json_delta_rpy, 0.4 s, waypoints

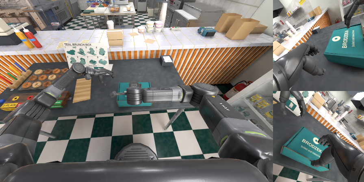R 445 17 163, 20 0 -98, 98 -1 20, 75, tips 15 2 125, 21 92 125, 4 92 125, -12 92 122, -27 94 108. L 582 202 149, 3 -31 -95, -62 74 -26, 69, tips 15 -4 124, 21 -89 126, 4 -88 125, -12 -89 122, -28 -91 109. Base. Head -1 51. Camera 71 0 657, 62 -1 -78, -2 -100 0

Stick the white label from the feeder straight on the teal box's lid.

{"right": {"position": {"x": -2.2, "y": 1.2, "z": 1.0}, "rotation": {"roll": -0.4, "pitch": -0.5, "yaw": 0.1}, "thumb": {"thumb_x": -0.2, "thumb_y": 0.1, "thumb_z": 0.0}, "index": {"index_x": -0.5, "index_y": 0.5, "index_z": 0.5}, "middle": {"middle_x": 0.0, "middle_y": 0.1, "middle_z": 0.0}, "ring": {"ring_x": 0.1, "ring_y": -0.2, "ring_z": 0.0}, "little": {"little_x": 0.0, "little_y": -0.5, "little_z": 0.1}}, "left": {"position": {"x": -2.1, "y": 0.2, "z": 0.6}, "rotation": {"roll": 0.0, "pitch": 0.2, "yaw": 0.0}, "thumb": {"thumb_x": 0.2, "thumb_y": -1.0, "thumb_z": 0.0}, "index": {"index_x": -0.1, "index_y": 0.1, "index_z": 0.0}, "middle": {"middle_x": 0.0, "middle_y": 0.3, "middle_z": 0.0}, "ring": {"ring_x": 0.0, "ring_y": -0.2, "ring_z": 0.0}, "little": {"little_x": -0.1, "little_y": -0.6, "little_z": -0.2}}, "base": {"forward": -0.2, "left": 0.1, "turn_left": 0.0}, "head": {"pan": 0.1, "tilt": 0.0}}
